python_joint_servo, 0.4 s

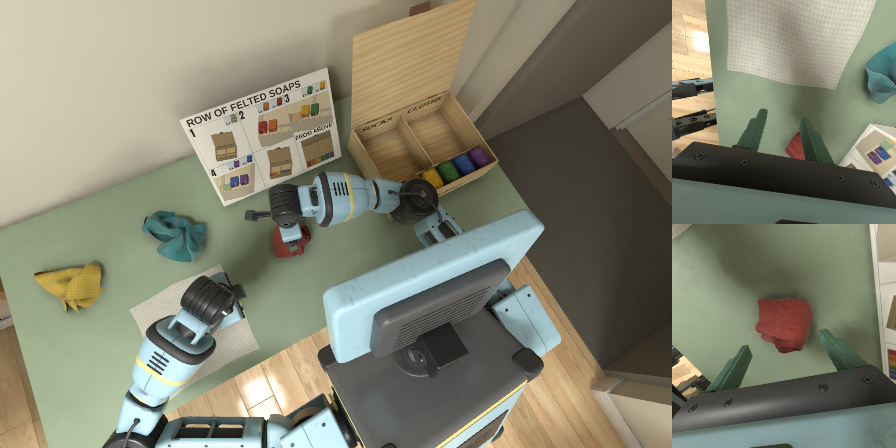R joints 126 -4 -84 67 92 -98 -5, 524 83 940, 0 0 -100, 98 -22 0, 95. L joints 121 65 -67 124 -77 103 -31, 415 285 986, 6 -9 -99, 100 -4 6, 46. Torso joints 344. Base. Camera 268 181 1868, 21 -23 -95, -49 -87 10
right.servo_j([2.205, -0.075, -1.458, 1.178, 1.610, -1.702, -0.092])
right.gripper.move(0.095)
left.servo_j([2.114, 1.136, -1.162, 2.171, -1.347, 1.798, -0.539])
left.gripper.move(0.046)
torso.move(0.344)
base.move(0.000, 0.000, 0.000)

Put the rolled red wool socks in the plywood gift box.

right.servo_j([2.103, -0.147, -1.341, 1.097, 1.447, -1.851, -0.103])
right.gripper.move(0.110)
left.servo_j([2.111, 1.137, -1.163, 2.171, -1.348, 1.796, -0.541])
